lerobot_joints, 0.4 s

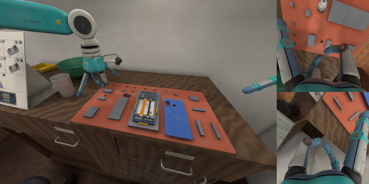R joints 50 66 -50 117 79 -93 57, 401 -298 146, 1 0 -100, 100 2 1, 12, tips 0 -13 123, 96 0 108, 0 12 123, -96 0 109. L joints 59 53 -68 99 -105 82 -62, 453 250 73, 0 0 -100, -49 -87 0, 11, tips 0 12 111, 97 0 108, 0 -12 111, -90 0 114. Torso joints 609. Base. Camera 161 19 292, 78 18 -60, 22 -98 0
{"right_j1.pos": 50.3, "right_j2.pos": 65.6, "right_j3.pos": -50.2, "right_j4.pos": 116.7, "right_j5.pos": 79.1, "right_j6.pos": -92.5, "right_j7.pos": 56.8, "right_grip.pos": 9, "right_thumb_x.pos": 0.0, "right_thumb_y.pos": -12.8, "right_thumb_z.pos": 123.0, "right_index_x.pos": 96.4, "right_index_y.pos": 0.0, "right_index_z.pos": 108.4, "right_middle_x.pos": 0.0, "right_middle_y.pos": 12.3, "right_middle_z.pos": 123.0, "right_ring_x.pos": -96.0, "right_ring_y.pos": 0.0, "right_ring_z.pos": 108.7, "left_j1.pos": 59.0, "left_j2.pos": 53.1, "left_j3.pos": -67.8, "left_j4.pos": 98.9, "left_j5.pos": -104.6, "left_j6.pos": 82.0, "left_j7.pos": -62.4, "left_grip.pos": 9, "left_thumb_x.pos": 0.0, "left_thumb_y.pos": 12.5, "left_thumb_z.pos": 110.8, "left_index_x.pos": 96.6, "left_index_y.pos": 0.0, "left_index_z.pos": 108.1, "left_middle_x.pos": 0.0, "left_middle_y.pos": -12.4, "left_middle_z.pos": 110.6, "left_ring_x.pos": -90.0, "left_ring_y.pos": 0.0, "left_ring_z.pos": 113.8, "t1.pos": 608.8, "forward.pos": 0.0, "left.pos": 0.0, "turn_left.pos": 0.0}

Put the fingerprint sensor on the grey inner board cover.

{"right_j1.pos": 50.3, "right_j2.pos": 65.6, "right_j3.pos": -50.3, "right_j4.pos": 116.6, "right_j5.pos": 79.1, "right_j6.pos": -92.5, "right_j7.pos": 56.8, "right_grip.pos": 10, "right_thumb_x.pos": 0.0, "right_thumb_y.pos": -12.9, "right_thumb_z.pos": 123.0, "right_index_x.pos": 96.5, "right_index_y.pos": 0.0, "right_index_z.pos": 108.2, "right_middle_x.pos": 0.0, "right_middle_y.pos": 12.6, "right_middle_z.pos": 123.1, "right_ring_x.pos": -95.7, "right_ring_y.pos": 0.0, "right_ring_z.pos": 109.6, "left_j1.pos": 58.7, "left_j2.pos": 52.0, "left_j3.pos": -68.2, "left_j4.pos": 97.3, "left_j5.pos": -105.3, "left_j6.pos": 81.3, "left_j7.pos": -63.0, "left_grip.pos": 9, "left_thumb_x.pos": 0.0, "left_thumb_y.pos": 12.7, "left_thumb_z.pos": 109.9, "left_index_x.pos": 95.5, "left_index_y.pos": 0.0, "left_index_z.pos": 108.7, "left_middle_x.pos": 0.0, "left_middle_y.pos": -13.0, "left_middle_z.pos": 110.9, "left_ring_x.pos": -94.4, "left_ring_y.pos": 0.0, "left_ring_z.pos": 109.9, "t1.pos": 608.8, "forward.pos": 0.0, "left.pos": 0.0, "turn_left.pos": 0.0}
